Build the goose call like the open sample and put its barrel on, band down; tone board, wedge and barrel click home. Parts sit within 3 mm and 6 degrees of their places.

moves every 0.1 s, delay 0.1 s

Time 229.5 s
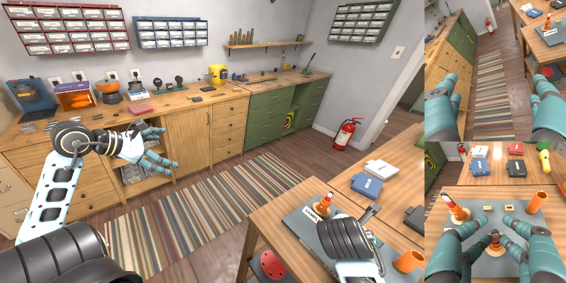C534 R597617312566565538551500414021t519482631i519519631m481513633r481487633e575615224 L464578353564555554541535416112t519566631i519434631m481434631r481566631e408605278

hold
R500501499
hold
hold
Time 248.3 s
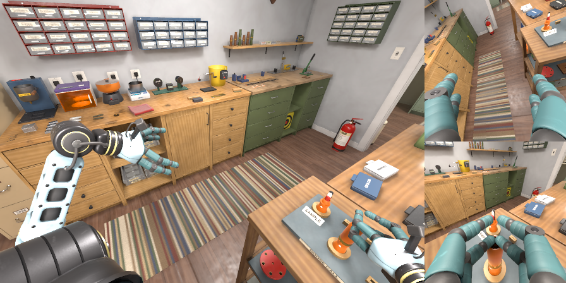C534 R597603312516529594599499484005t519490631i519511631m481508630r481492630e587615189 L464578354564555554541535416112t519566631i519434631m481434631r481566631e409605279

R500486498m500510503
R500481498r500492502
R500484498m500500499r500500499
Rm500496498r500504498
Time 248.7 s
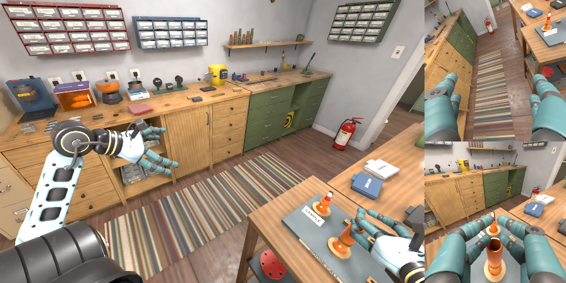C534 R597600311516531594599500484005t519490631i519511631m481516633r481484633e587614190 L464578353564555554541535416112t519566631i519434631m481434631r481566631e408605279

Rm500495498r500505498
R500499499m500496499r500504499
hold
hold
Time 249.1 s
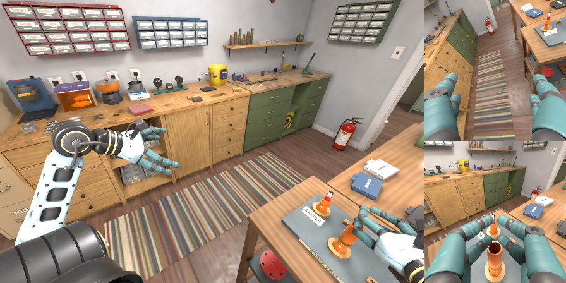C534 R597598311516531594599500484005t519490631i519511631m481512631r481488631e588614191 L464578354564555554541535416112t519566631i519434631m481434631r481566631e408605279

R498492491t500487500i500512500m500512500r500488500
R497483483t500476500i500524500m500524500r500476500e507493490
R497478477497500501500t500474500i500526500m500526500r500474500
R496476475493500501500
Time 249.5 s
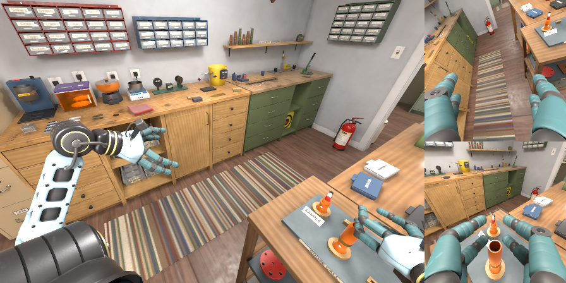C534 R596595308516531594599500483034t519474631i519524632m481524632r481476632e589613189 L464578353564555554541535416112t519566631i519434631m481434631r481566631e408605279

R496477476488500502500
R496479476484500503500
R496480476481500503500
R496481477480500503500
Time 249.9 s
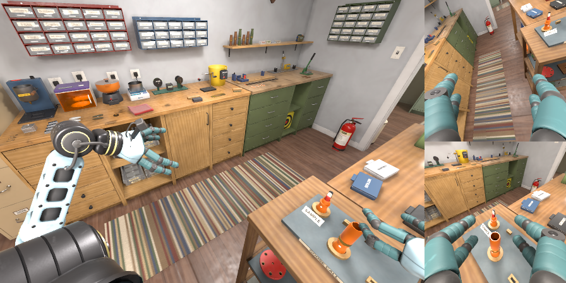C534 R595588301515543589599500483059t519462631i519538631m481538631r481462631e595609189 L464578354564555554541535416112t519566631i519434631m481434631r481566631e408605279

R497486483485500502500
hold
R499497495
hold
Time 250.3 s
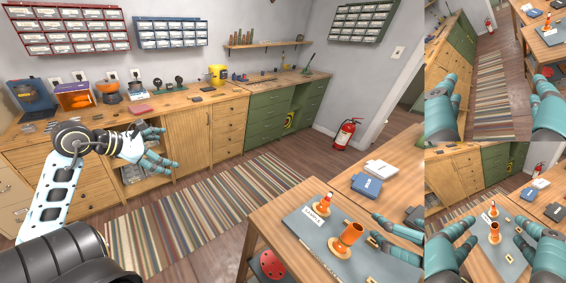C534 R594584296514557581599500483060t519462631i519538631m481538631r481462631e601603195 L464578353564555554541535416112t519566631i519434631m481434631r481566631e408605279

hold
hold
hold
hold
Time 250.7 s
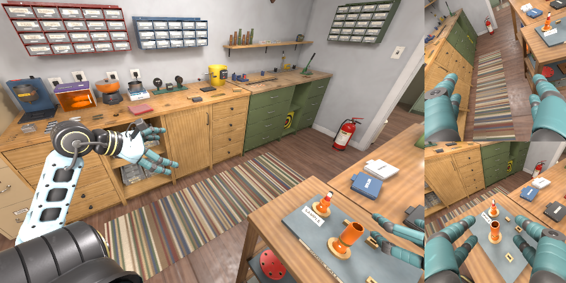C534 R594584296514557581599500483060t519462631i519538631m481538631r481462631e601603196 L464578353564555554541535416112t519566631i519434631m481434631r481566631e408605279

hold
hold
hold
hold
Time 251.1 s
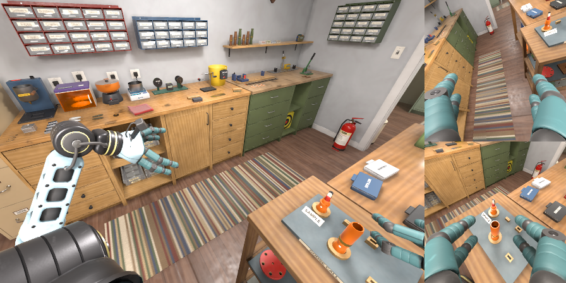C534 R594584296514557581599500483060t519462631i519538631m481538631r481462631e601603196 L464578353564555554541535416112t519566631i519434631m481434631r481566631e408605279

done
